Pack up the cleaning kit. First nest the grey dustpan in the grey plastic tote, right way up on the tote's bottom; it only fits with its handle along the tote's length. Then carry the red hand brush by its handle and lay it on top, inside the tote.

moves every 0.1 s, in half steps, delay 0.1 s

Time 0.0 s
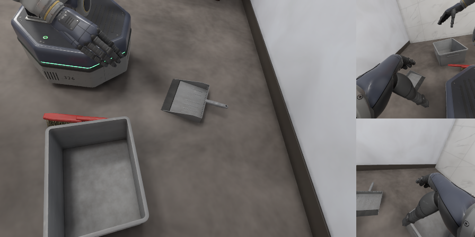C556 R468612371546586521574476437096t515488623i521606624m504606625r487607622l472604602e430619436 L490621497479586453450533580096t515512623i521394624m504394625r487393622l472396602e422619537

hold
R498504500 L500504500
R500514500e500514500 L500514500e500514500
R500528500e500532498 L498528500e500532500
R500540500e500542500 L498540502e500542500
R498548500e498542506 L500550500e496542500
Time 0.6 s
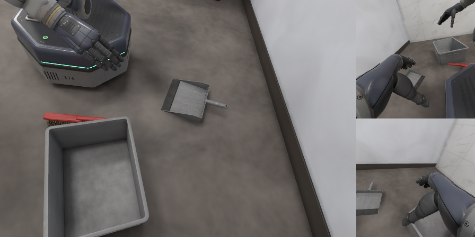C556 R468617371546586521574476437096t515488623i521606624m504606625r487607622l472604602e430622437 L490626497479586453450532580096t515512623i521394624m504394625r487393622l472396602e422622537

R498548502e498540508 L500550500e496540500
R500542502e500540504 L498542500e498540500
R500538500e500540500 L498538500e500540500
R498538500e500540498 L500538500e500540500
R498540500e500540500 L500540502e500540500
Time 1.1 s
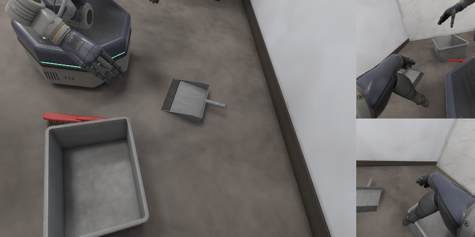C556 R468629371546586521574476437096t515488623i521606624m504606625r487607622l472604602e430633438 L490638497479585453450532580096t515512623i521394624m504394625r487393622l472396602e421633537

R500538500e500540500 L500538502e500540500
R500536500e500540500 L498536500e500540500
R500538500e500540500 L498538500e500540500
R498536502e500540498 L500536500e502540500
R498528502e502540492 L500528500e506542500
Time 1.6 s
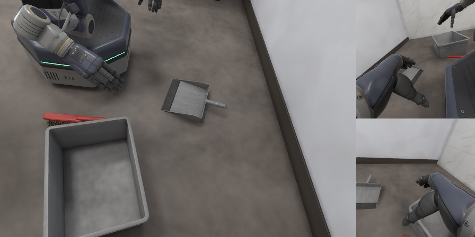C556 R468640371546586521574476437096t515488623i521606624m504606625r487607622l472604602e430644438 L490649497479585453450532580096t515512623i521394624m504394625r487393622l472396602e421644537

R500514500e502528492 L500514500e506528500
hold
hold
hold
hold
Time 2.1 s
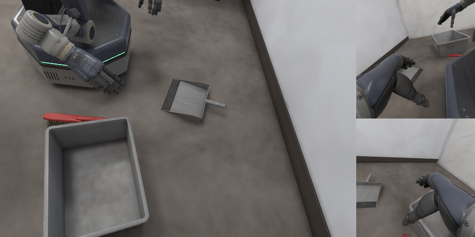C556 R468643371546586521574476437096t515488623i521606624m504606625r487607622l472604602e430650436 L490651497479586453450532580096t515512623i521394624m504394625r487393622l472396602e422649537

R512506500498498500500t500501501i500499501m500498500r500498500l500499501
R526516500498498502500t500510501i500490501m500490500r500490500l500493504
R542528502496496504500t500507502i500496501m500496500r500493500l500495503
R556536502494494506500t500519503i500490502m500493500r500492500l500494503
R572546504494492508500t500504500i500496500m500495500
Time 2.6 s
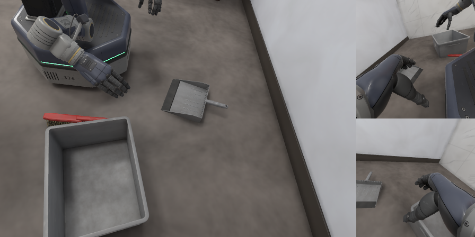C556 R475647371543588520576476440089t515496625i521599626m504600625r488599622l472599605e429650439 L490652497479586453450532580096t515512623i521394624m504394625r487393622l472396602e422649537

R582552508492492508500t500500499i500497500
R588554512492492508500t500494499i500503499m500499500
R588554514490494508500t500513501i500494501m500495500
R588554518490494508500t500500499i500499500m500499500
R588554522490492508500t500505500i500497500m500498500
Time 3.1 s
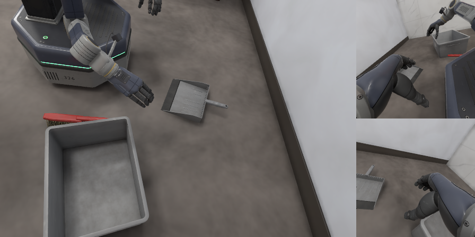C556 R498662374534593517582479447072t515506626i521592626m504593625r488595622l472596606e426649440 L490652497479586453450532580096t515512623i521394624m504394625r487393622l472396602e422649537

R590552526490492506500t500493499i500503499m500502500
R588552530492492506500
R586552534492492506500
R586552536490492506500
R584550540490494506500
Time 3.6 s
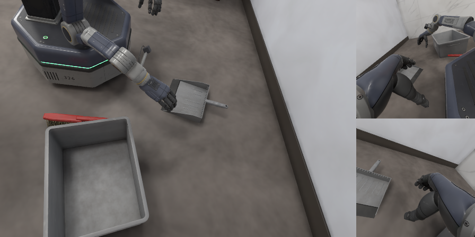C556 R521677381526596512588482456079t515500625i521594625m504594625r488595622l472596606e427650434 L490652497479586453450532580096t515512623i521394624m504394625r487393622l472396602e422649537

R584550542490494506500
R582548546490492506500e530498460
R580548550492492506500
R576548550492494504500
R578548556492494504500
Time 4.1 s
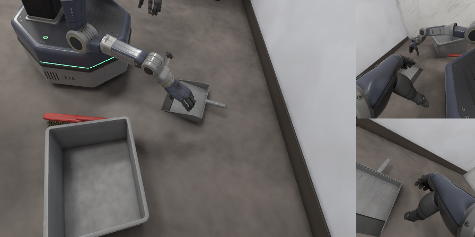C556 R543691393518598506592485464080t515500625i521595625m504594625r488595622l472596606e435649425 L490652497479586453450532580096t515512623i521394624m504394625r487393622l472396602e422650537

R574546556490494504500
R568542556492494504500
R560536552494494504500
R552532546494494504500
R542526538494496502500
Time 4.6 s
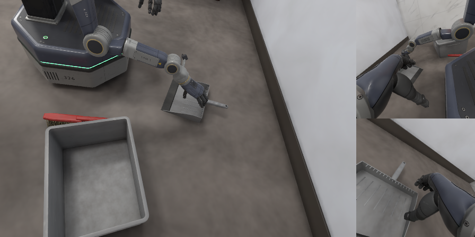C556 R561703408513599500595487471080t515500625i521595625m504594625r488595622l472596606e451646419 L490652497479586453450532580096t515512623i521394624m504394625r487393622l472396602e422650537

R532520532496498500500
R524514522498498500500
R516508516498498500500
R508504508
hold
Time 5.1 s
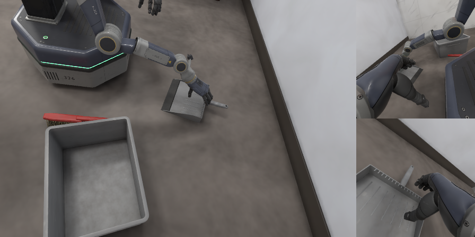C556 R569708414512599497596488474080t515500625i521595625m504594625r488595622l472596606e461642420 L490652497479586453450532580096t515512623i521394624m504394625r487393622l472396602e422649537

hold
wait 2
R506512498
R512526498500502502500
R516540498
R516544498
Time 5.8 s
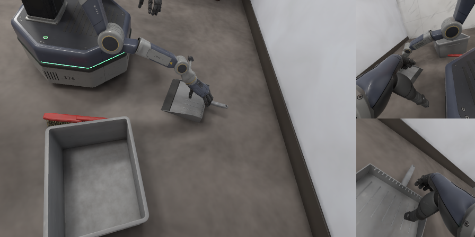C556 R570711414511599497596488473080t515500625i521595625m504594625r488595622l472596606e464640420 L490652497479585453450532580096t515512623i521394624m504394625r487393622l472396602e422650537

R508542498
R504534500t500503500i500496500m500496500r500496500l501499501
R502526500t500511500i500488500m500488500r500488500l501492503
R500518500i500488500m500488500r500488500l501490503
R492510502t500510500i500489500m500488500r500488500l500488501
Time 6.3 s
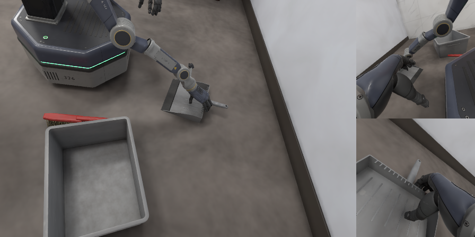C556 R572722414511599497596488473071t515504625i521589626m504589625r488590622l473593608e474634422 L490652497479586453450532580096t515512623i521394624m504394625r487393622l472396602e422649537

R486506504t500509500i500501500m500501500r500488500l500491500
R484504504t500509500r500488500l499494499
R486502504t500509500r500501500l499492499
R486502502t500500499i500497500m500498500r500502500l500500499
R488502502t501511497i500489499m500492499r500501499l500501500
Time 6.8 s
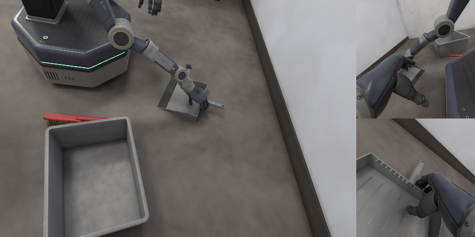C556 R570724415511599497596488473051t515519625i521585626m504585625r487575622l472577609e472636422 L490652497479585453450532580096t515512623i521394624m504394625r487393622l472396602e422649537

R492502502t502524493i500482498m500488498r500496499
Rt503534488i499478496m500486497r500495499l500497500
Rt502524491i499484497m500491498r500495499l500498500
Rt501513495i500487497m500490499r500496500l500498500
Rt500506499i500491498m500492500r500497500l500498500
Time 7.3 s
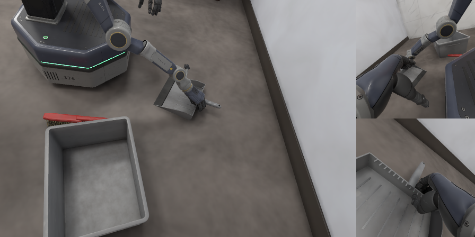C556 R568725415511599497596488473002t518549615i520563623m504569623r487573621l472576609e470638422 L490652497479585453450532580096t515512623i521394624m504394625r487393622l472396602e422650537

Rt501508497i500489497r500497500
Rt501512495i500486496m500493499r500497500l500498500
Rt501513494i500486496m500494499r500497500l500498500
Rt501514494i499485496r500497500l500498500
R500498500t502515492i499484494m501494498r500497500l500498500
R500490500t502516492m501493498r500497500l500498500
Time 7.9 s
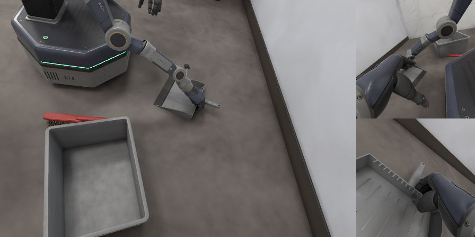C556 R568724415512599497596488473000t517550617i521562624m504561623r487567621l472573609e469638422 L490652497479585453450532580096t515512623i521394624m504394625r487393622l472396602e422649537

R500480500t502517491i500483494r500497500l500498500
R500466500r500497499l500498500 L498498500
R500458500t502518490i499482493m500492497r500497499l500498500
R500448502
R500440500t502520489l500498500
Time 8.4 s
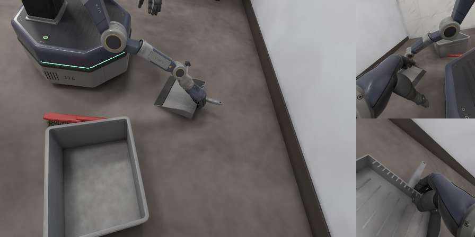C556 R568719415511599497596488473000t518549618i521562625m505561624r487562620l472570609e465640421 L490652497479585453450532580096t515512623i521394624m504394625r487393622l472396602e422650537

R500432500
R500426500
R500424500t502522487i501481493m500492497r500499500l500498500
R500424500
R500434500t502524486l500498500
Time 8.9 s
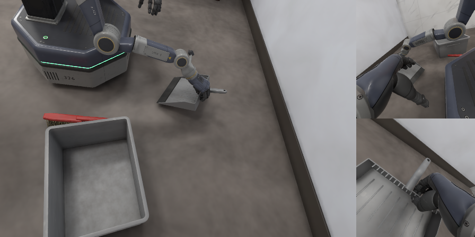C556 R568701415512599497596488473000t518547620i520561625m504560624r487561620l472568609e459643420 L490652497479585453450532580096t515512623i521394624m504394625r487393622l472396602e422649537

R500444500t502525484m500493498r500499500l500498500
R500458500
R502470500t502526484i498484494l500498500
R500484500
hold
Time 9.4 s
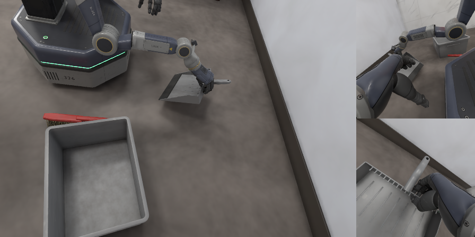C556 R568688415512599497596488473000t518546621i522560625m504560625r487560620l472565609e458643420 L490652497479585453450532580096t515512623i521394624m504394625r487393622l472396602e422649537

R500498500t502528482i498482493m501492497r500499500l500498500
hold
R500494500
R498488494l500498500e500498490
R496480488502502500500
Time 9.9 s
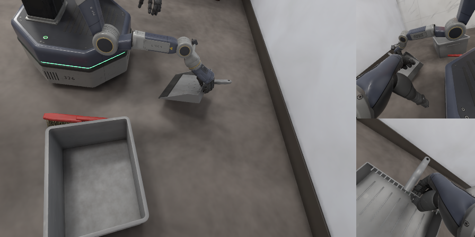C556 R568687415512599497596488473000t518546621i520560625m504560625r487559620l472562609e459643419 L490652497479585453450532580096t515512623i521394624m504394625r487393622l472396602e422649537

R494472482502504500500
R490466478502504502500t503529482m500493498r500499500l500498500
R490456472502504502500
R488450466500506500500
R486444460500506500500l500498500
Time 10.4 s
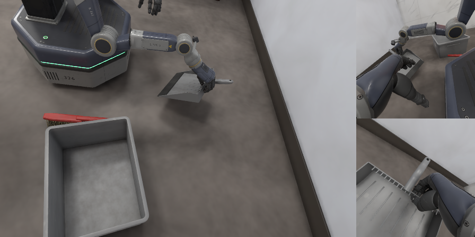C556 R566680410511599497595488470000t518547621i520561625m504560625r487558620l472559609e458643417 L490652497479585453450532580096t515512623i521394624m504394625r487393622l472396602e422650537

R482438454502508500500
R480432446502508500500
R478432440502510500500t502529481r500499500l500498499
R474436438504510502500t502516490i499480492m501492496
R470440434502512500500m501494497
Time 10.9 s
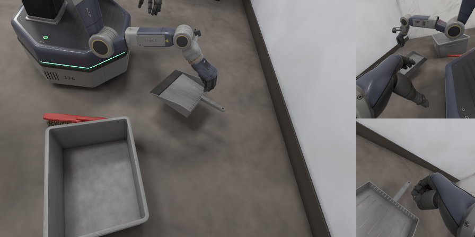C556 R561663396512599497592488463000t517556617i521560625m504554623r488558620l472557609e458642414 L490652497479585453450532580096t515512623i521394624m504394625r487393622l472396602e422649537

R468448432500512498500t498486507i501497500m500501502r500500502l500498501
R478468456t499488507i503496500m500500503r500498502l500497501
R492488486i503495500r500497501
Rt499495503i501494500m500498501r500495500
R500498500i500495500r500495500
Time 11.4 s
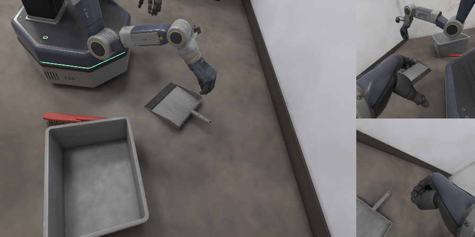C556 R555653384513599497589487456000t516544623i521557625m504553625r487556622l472553609e458641411 L490652497479585453450532580096t515512623i521394624m504394625r487393622l472396602e422650537

Rt499497501i500501501m500497499
Rt499484503i500517503m501491490r501493495l501498499
Rt499469503i498535502m502487471r503484478l506489490
Rt500463500i496537499m501493457r503485458l510482471
Rt501464497i495531496m501501465r501495457l506488458
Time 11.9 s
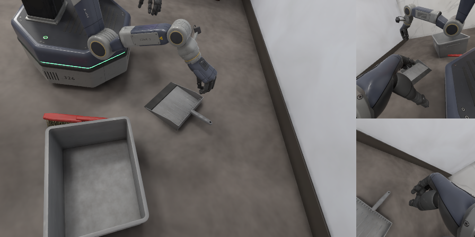C556 R555653383513599497589487456014t514527627i521573629m505541612r489543613l475548606e458641411 L490652497479586453450532580096t515512623i521394624m504394625r487393622l472396602e422650537

Rt501473495i496519495r499506471l500498466
Rr499505488l499504482
Rm500502497l500502495
Rr500500498l500500498
Rm500501498l500500498
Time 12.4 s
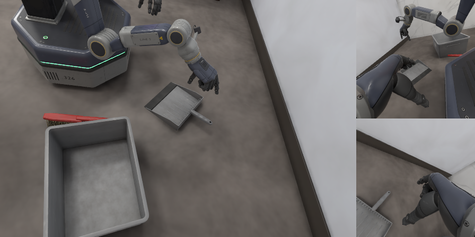C556 R555653383513599497589487456070t516489623i515605624m506542576r490540567l479538563e458641411 L490652497479586453450532580096t515512623i521394624m504394625r487393622l472396602e422650537

Rr500501499
hold
Rl500501499
Rt500502501i500498501
R500502502500498500500t500515502i500485502
R500506504498494502500t500517502i500483502
R502514506496488504500t500513500i500487500
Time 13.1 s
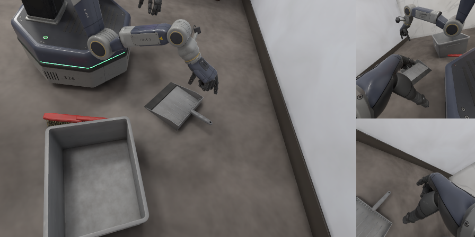C556 R555653384512599497590488457058t515496625i515595626m506544575r490540566l479539560e458641411 L490652497479586453450532580096t515512623i521394624m504394625r487393622l472396602e422650537

R504520508494482506500t500509499i500490499
R506526512492476510500t500511500i500489500
R508530514490472510500t500507500i500494500m500500499l500500499
R508534514490470510500t500519498i501484498m500500497r500500498l500500498
R508536514488470510500t500503500i500498500m501500500r500500501l501500500
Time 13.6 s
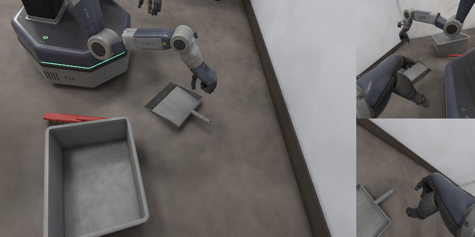C556 R557660386505600492597493478033t515513624i515579625m506544574r490540566l478539559e458641410 L490652497479586453450532580096t515512623i521394624m504394625r487393622l472396602e422650537

R508536516486470510500i500498500m500500501r500500501
R508536518488468510500t500495501i499505501r500500501l500500501
R508536518488468508500
R508536516486470508500
R508536516484470506500
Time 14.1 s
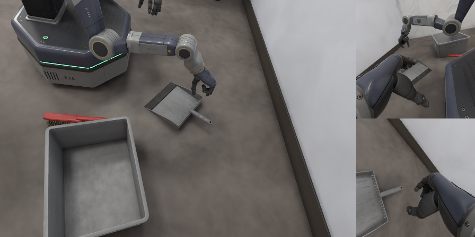C556 R559671390500598481600501507029t515516625i515577625m506544574r490540566l478539560e460639408 L490652497479586453450532580096t515512623i521394624m504394625r487393622l472396602e422650537

R506536518484468506500
R506536518486468506500
R506536516486468504500
R506536516484470502500
R504538518484470502500
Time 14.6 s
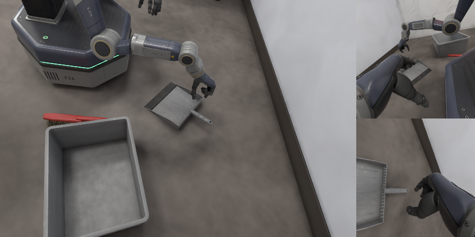C556 R561681394502594467593510536029t515516625i515577625m506544574r490540566l478539560e461639408 L490652497479586453450532580096t515512623i521394624m504394625r487393622l472396602e422650537

R504538518484468502500
R504536516484468500500
R504536516484470498500
R504538516484470498500
R504536516484470498500
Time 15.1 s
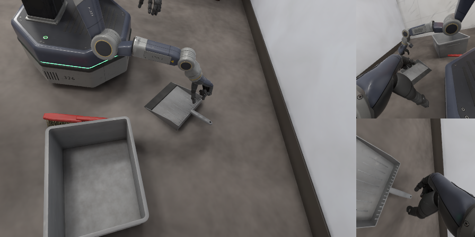C556 R563691398513588455579518558029t515516625i515577625m506544574r490540566l478539560e461639408 L490652497479586453450532580096t515512623i521394624m504394625r487393622l472396602e422650537

R502534514486470496500
R502532514488472496500
R502528512488478496500
R502522510490482496500
R500518508492484498500
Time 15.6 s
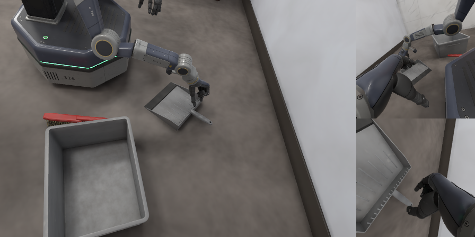C556 R564700402528581449563525574029t515516625i515577625m506544574r490540566l478539560e460639409 L490652497479586453450532580096t515512623i521394624m504394625r487393622l472396602e422650537

R500514506494488498500
R500510504496490498500
R500504502
hold
R500498500
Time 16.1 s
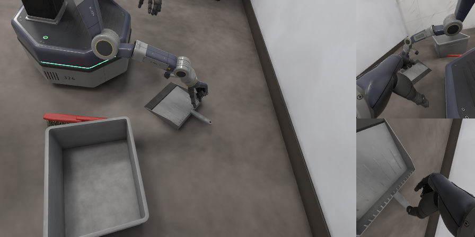C556 R565703403533579448557527578029t515516625i515577625m506544574r490540566l478539560e460639409 L490652497479586453450532580096t515512623i521394624m504394625r487393622l472396602e422650537

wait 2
R500506498
R502518494
R504532486
R506542482
R508546482498498500500
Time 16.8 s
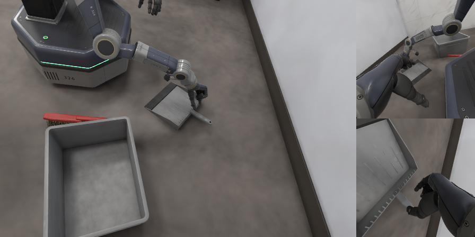C556 R565707401533579448557527578029t515516625i515577625m506544574r490540566l478539560e462639409 L490652497479586453450532580096t515512623i521394624m504394625r487393622l472396602e422650537

R508542482
R506534484
R504526488
R502518492
R502512494
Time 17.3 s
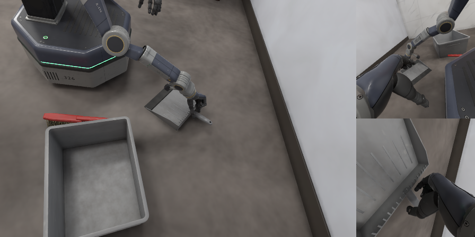C556 R567718397533579448556528578029t515516625i515577625m506544574r490540566l478539560e470634410 L490652497479586453450532580096t515512623i521394624m504394625r487393622l472396602e422650537

R500508496
hold
hold
R500498500t500503500i500499500
Rt500507500i500495500
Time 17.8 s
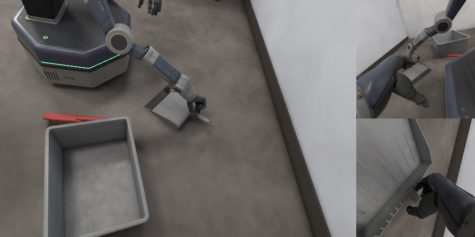C556 R567720396533579448556528578029t515516625i515577625m506544574r490540566l478539560e473633411 L490652497479586453450532580096t515512623i521394624m504394625r487393622l472396602e422650537

hold
Rt500506500i500495500
Rt500505500i500495500
Rt500505500i500494500
Rt500505500i500494500
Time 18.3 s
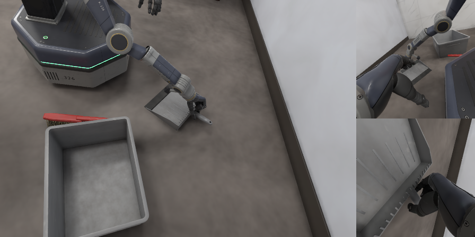C556 R567721396533579448556528578018t516524625i515571626m506544574r490540566l478539560e473632411 L490652497479585453450532580096t515512623i521394624m504394625r487393622l472396602e422650537

Rt500505500i500494500
Rt500505500i500499500
Rt500505500
Rt500507498i501491498
Rt501519493i503477493m500500497r500500497l501500498
Rt503530487i506467486
